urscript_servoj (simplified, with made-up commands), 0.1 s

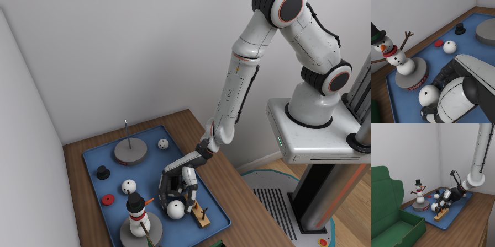R joints -19 40 130 147 45 -109, 556 292 36, 6 78 -62, 91 -30 -28, 34, tips 21 28 177, 22 104 178, 9 62 105, -14 57 93, -30 56 84. Torso joints 583. Base. Camera 544 743 814, -2 -74 -67, -100 2 1
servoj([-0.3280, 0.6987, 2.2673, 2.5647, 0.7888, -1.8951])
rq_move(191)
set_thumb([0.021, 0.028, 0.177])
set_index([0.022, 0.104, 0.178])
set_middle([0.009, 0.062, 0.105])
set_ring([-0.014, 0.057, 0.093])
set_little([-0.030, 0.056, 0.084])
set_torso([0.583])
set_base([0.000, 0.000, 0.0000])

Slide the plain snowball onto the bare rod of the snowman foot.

rq_move(223)
set_thumb([0.022, 0.046, 0.173])
set_index([0.024, 0.087, 0.174])
set_middle([0.009, 0.061, 0.100])
set_ring([-0.014, 0.057, 0.089])
set_little([-0.030, 0.057, 0.081])
set_base([0.000, 0.000, -0.0001])
